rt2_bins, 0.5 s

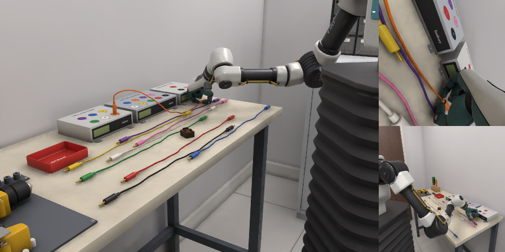R 398 -540 0, -25 -40 -88, 86 -51 0, 2, tips 17 34 106, 18 58 108, 7 43 75, -10 40 66, -21 39 59. Base. Camera 599 807 390, -11 -94 -33, -99 12 -1

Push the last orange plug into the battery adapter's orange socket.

0 128 128 128 128 128 128 255 128 130 127 129 125 127 128 128 127 128 128 128 128 128 128 128 128 128
